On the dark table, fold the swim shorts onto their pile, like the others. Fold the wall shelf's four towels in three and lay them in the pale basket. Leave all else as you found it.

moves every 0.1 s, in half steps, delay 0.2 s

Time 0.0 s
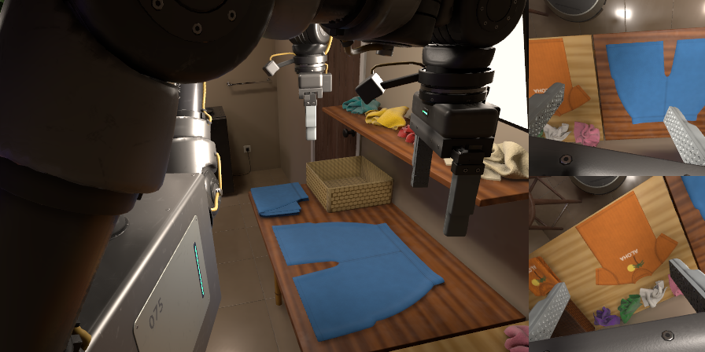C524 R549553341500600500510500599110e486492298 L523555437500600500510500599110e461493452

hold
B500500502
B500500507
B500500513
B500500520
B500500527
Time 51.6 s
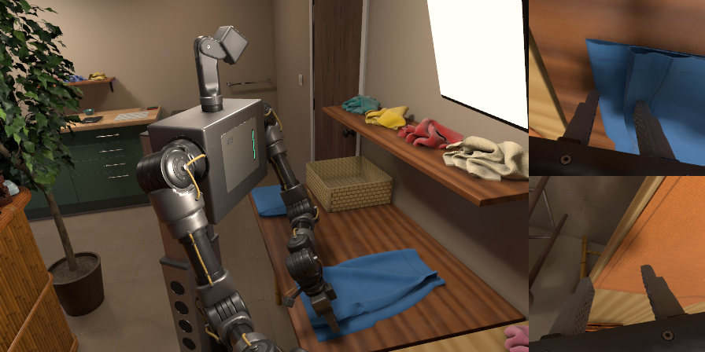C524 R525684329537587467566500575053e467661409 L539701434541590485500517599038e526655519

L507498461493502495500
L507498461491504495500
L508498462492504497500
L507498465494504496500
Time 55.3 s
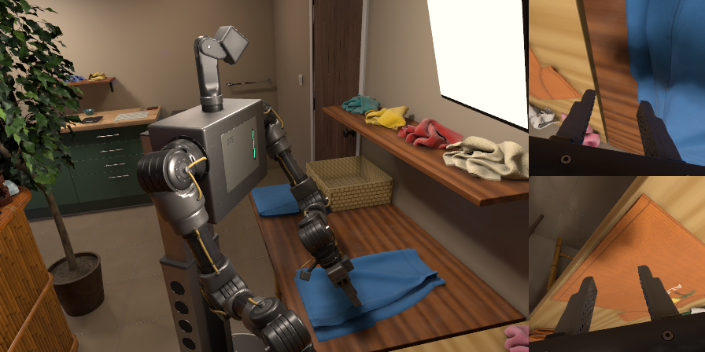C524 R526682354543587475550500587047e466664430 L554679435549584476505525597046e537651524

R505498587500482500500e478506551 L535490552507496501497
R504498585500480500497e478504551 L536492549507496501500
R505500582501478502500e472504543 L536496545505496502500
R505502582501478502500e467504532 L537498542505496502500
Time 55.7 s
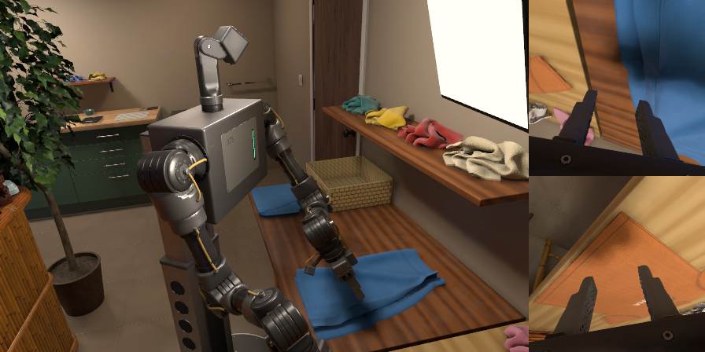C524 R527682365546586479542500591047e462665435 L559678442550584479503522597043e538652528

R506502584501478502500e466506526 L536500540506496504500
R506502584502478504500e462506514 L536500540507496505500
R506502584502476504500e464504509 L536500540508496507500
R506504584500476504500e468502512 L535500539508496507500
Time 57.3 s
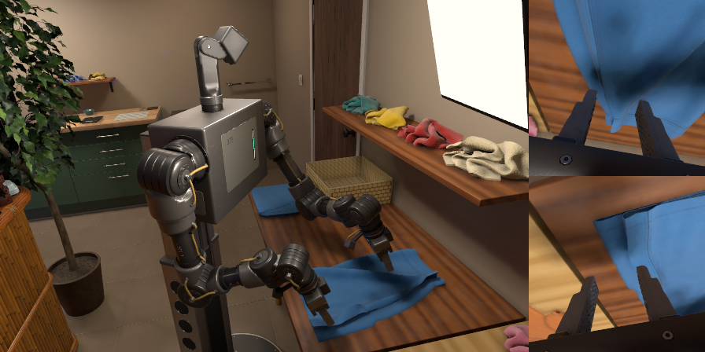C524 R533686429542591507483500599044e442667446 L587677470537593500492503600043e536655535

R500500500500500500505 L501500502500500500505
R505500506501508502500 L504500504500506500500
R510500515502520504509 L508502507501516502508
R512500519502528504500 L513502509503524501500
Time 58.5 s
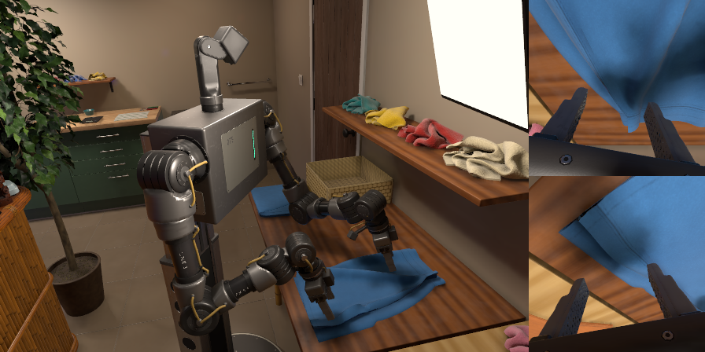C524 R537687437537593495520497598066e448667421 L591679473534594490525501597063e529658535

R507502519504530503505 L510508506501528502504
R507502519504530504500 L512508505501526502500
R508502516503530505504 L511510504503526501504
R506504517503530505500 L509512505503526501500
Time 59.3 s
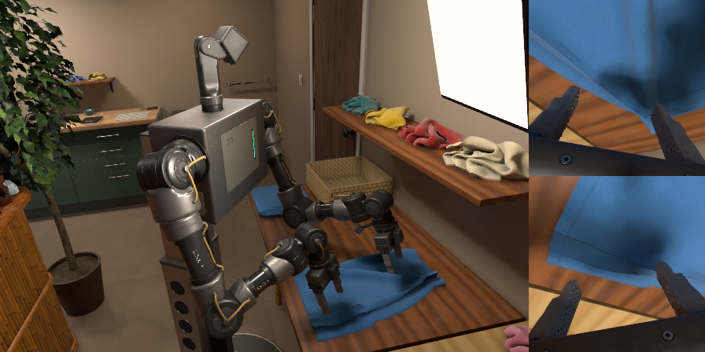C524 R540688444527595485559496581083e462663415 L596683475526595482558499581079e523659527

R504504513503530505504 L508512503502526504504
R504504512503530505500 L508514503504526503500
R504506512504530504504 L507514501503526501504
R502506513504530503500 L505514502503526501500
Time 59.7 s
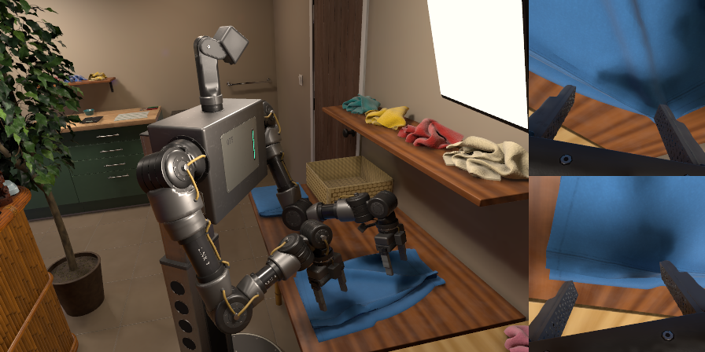C524 R541689447521596482574496567092e468662417 L597685475521595479572500569087e522658523

R503506510502530504505 L505514502501526502504
R503504510502530504500 L505514502501526502500
R501506511503530505504 L504514500503528501504
R501506511503528505500e506502530 L504514500503526501500
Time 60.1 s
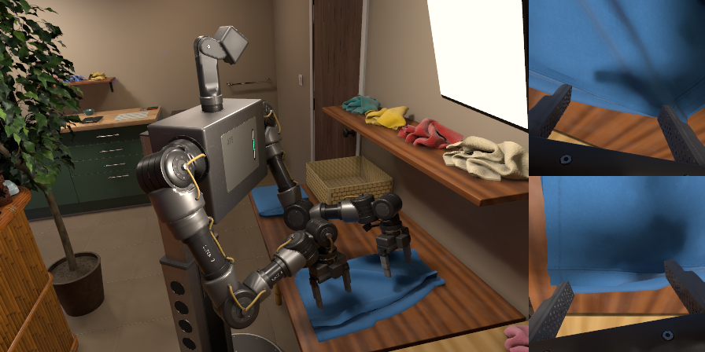C524 R541690449514597480587497549101e472661419 L599688476516596477584499555095e523656520

R502508508504526503500e495508540 L504516503503526501500
R501510506503516501500e492508533 L503518501501518502500
R501514506 L504518500
R503518505500502500500 L507520496
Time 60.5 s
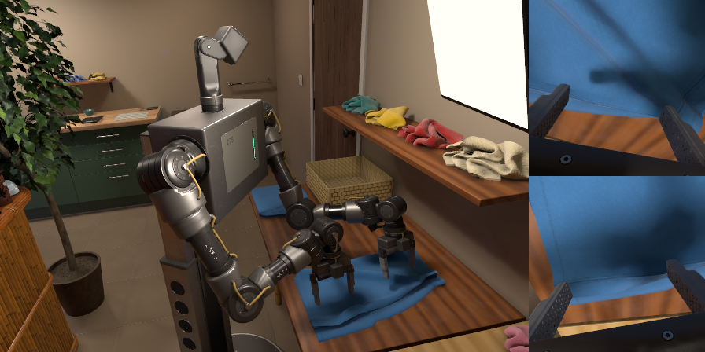C524 R542692451507598480595499531105e474661425 L600691476510596476593500538099e525655518

R501524506 L506524495
R503528505 L505526493
R501530506 L505530493
R502532504 L506530490
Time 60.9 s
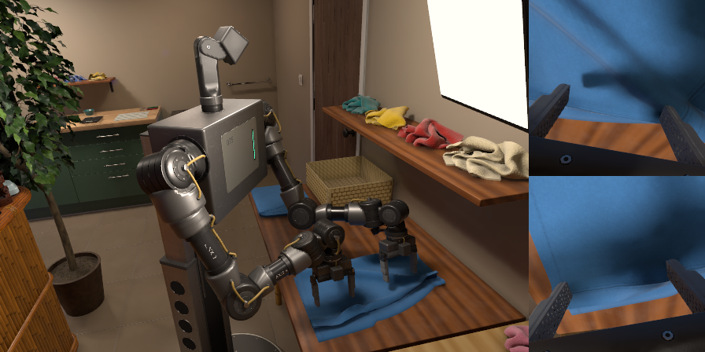C524 R542695452506598480596499528105e473662427 L601695475509597475594500534099e526655519

R502534504 L505530491
R501526502 L504522494
hold
L499502498
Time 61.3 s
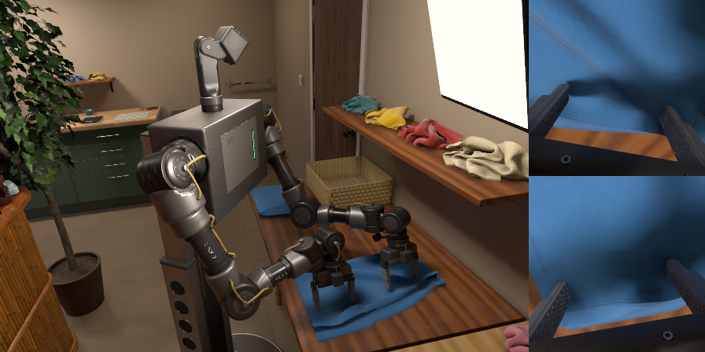C524 R543702453506598480596499528105e472662427 L602701473509597476594500535099e528655521

hold
hold
hold
hold
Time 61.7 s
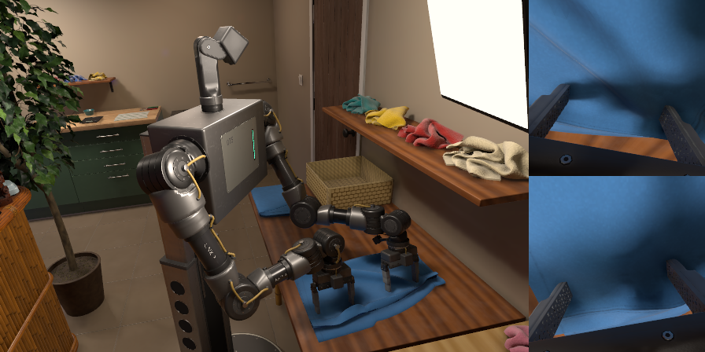C524 R543703453506598480596499528105e472662427 L602703473509596475594500535099e529655521

R503500492 L502500495
R503500483 L504500489
R504500476 L504500485
R504502476 L504500485
R505500475 L502500486
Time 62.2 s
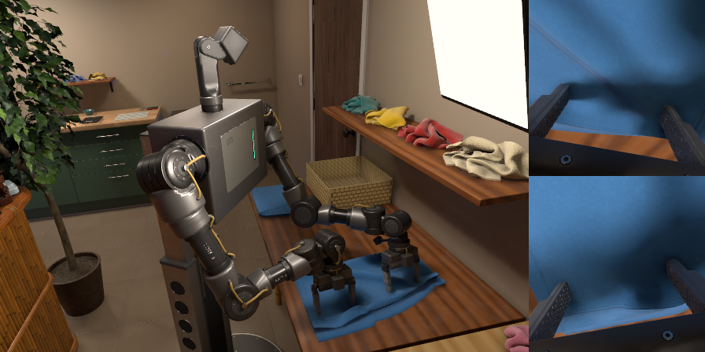C524 R543703451506598480596499528105e472662427 L602703472509597475594500535099e529654521

R505500478 L502500486
R505500478 L502500486
R505502478 L504500485
R505500475 L502502486
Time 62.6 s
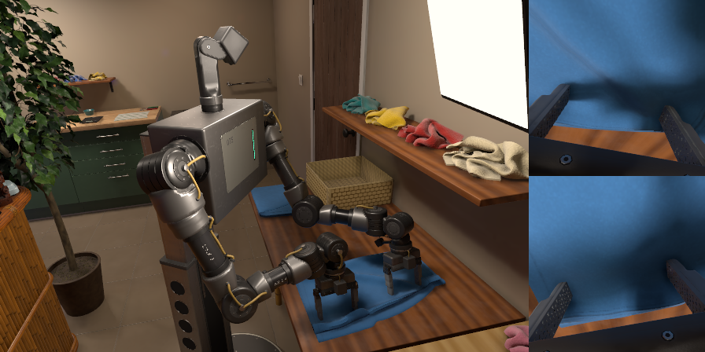C524 R544703447506598480596499528105e471662425 L603703469509597476594500535099e531653520

R505500475 L502500486
R504500476 L502500486
R504502476 L504500485
R504502476 L504502485
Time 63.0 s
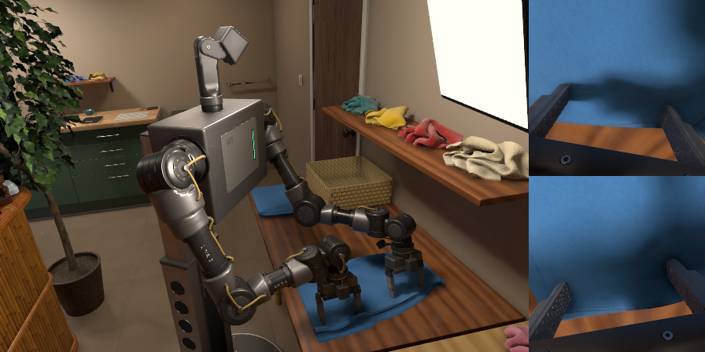C524 R545703442506598480596499528105e471662424 L603703466509597475594500535099e532652519

R505502478 L502500486
R504500476 L502500486
R505500478 L503500487
R504502485 L502500490
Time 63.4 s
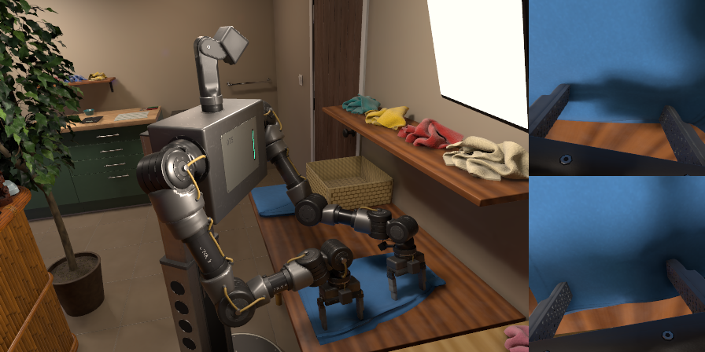C524 R546703437506598480596499528105e470662423 L604703463509597476594500535099e533651518

hold
R499500498
hold
L500502500
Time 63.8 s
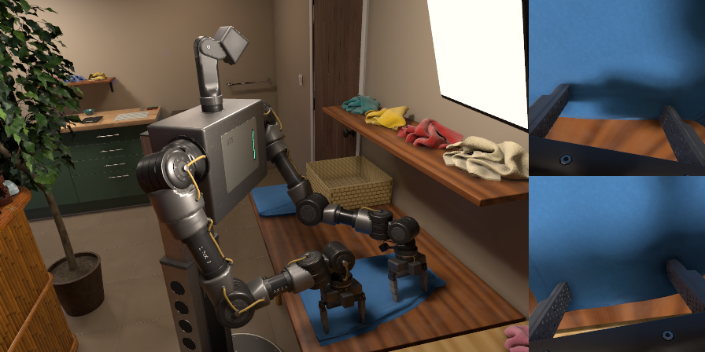C524 R546703435506598480596499528105e470662422 L604703462509597475594500535099e534650517

R500500500 L500500500
R501482497 L499482503
R500462496500500500497 L497462504500500500497
R502456495499496498500 L496456506500496500500
R502466499497490499495 L494464510499492498492
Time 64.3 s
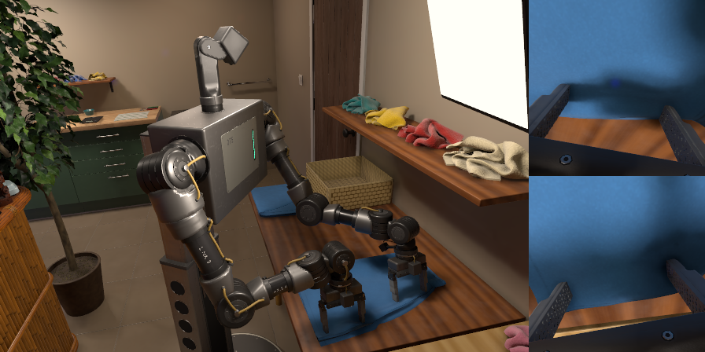C524 R546702435506598480596499528105e470662422 L604702462509597475594500535099e534650517

R506476499495480498500 L490472516496482497500
R510480502494472496495 L487478524496474496495
R514482502493466495500 L482482531496470496500
R517484503492466493495 L477484538496470496495
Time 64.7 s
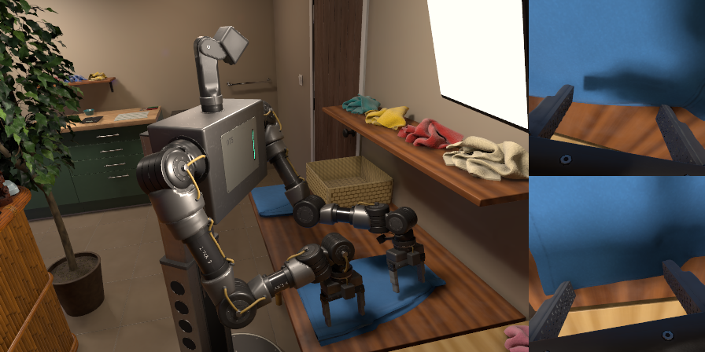C524 R547695434509597479594499534097e471662420 L603694464512596475592499540091e531652517

R521486503492466493500 L473486545494468496500
R526488503492466493495 L470486548494468496495
R527488505491466495500 L468488552496468496500
R528490506493466495495 L466490553496468496495
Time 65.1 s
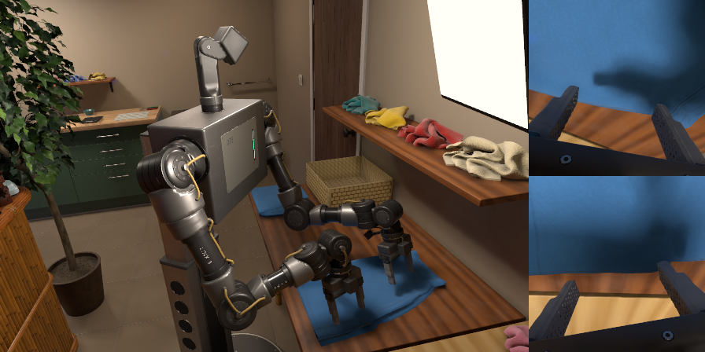C524 R550692435518596477583497555087e471661419 L598691471520595475581499559081e522658522

R529492508493466495500 L466492553496468496500
R530494507492466493494 L465492551494470496494
R530494507492466493500 L466494548496470496500e473518571
R528496506493466495496 L468498543496470496497e483514578
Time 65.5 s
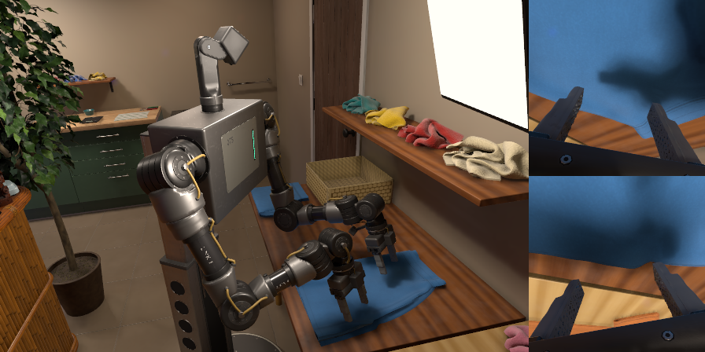C524 R556690436527594477568498573077e473661418 L592688481528593477566499575071e513663532

R528498506497466495500 L470500539496468496500
R527500509500466496496 L471500537495468498497
R526500512503466496500 L472500534495466498500
R526500512504466496496 L471500532495468498497
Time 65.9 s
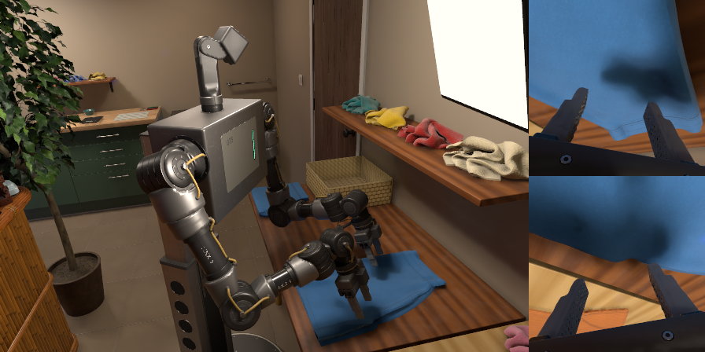C524 R561689437536591480549500587067e474660418 L585688490536591481548500588062e509666547

R529500513504466496500 L469502533495468498500
R530502512503466496496 L469504533496468500496
R530502512503466496500 L471506532496466500500
R529502513504468496500 L472506529496468500500
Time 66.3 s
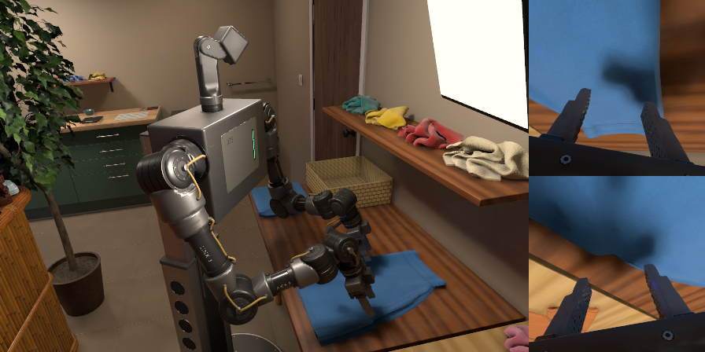C524 R567689439542591492527496596059e473662425 L579688497541590486527502596056e512665563

R518500509504478498500 L478504520497478499500
R507500505e516494505
R500500500500498500500e516494488
R501500497500500500495e514494484 L499500498500500500497
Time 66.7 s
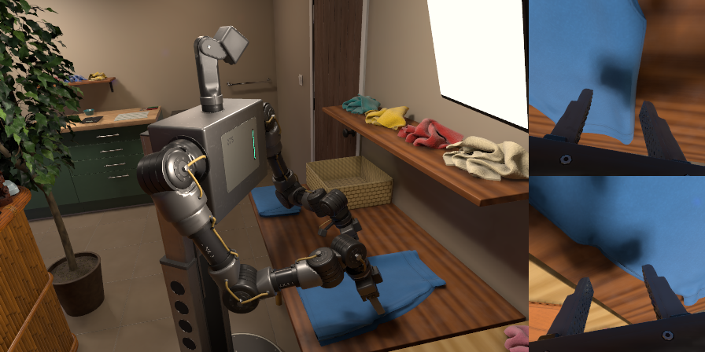C524 R572690442544590503506493600055e475661433 L574689503544589493506505600052e518662575

R510502502502490499500e516492496 L492502506497492499500
R520502508504478498491e527486505 L480504519496478500494
R528504515503468496500e535484507 L473508527496470500500
R532504515503466496500e537482506 L469510529495468498500
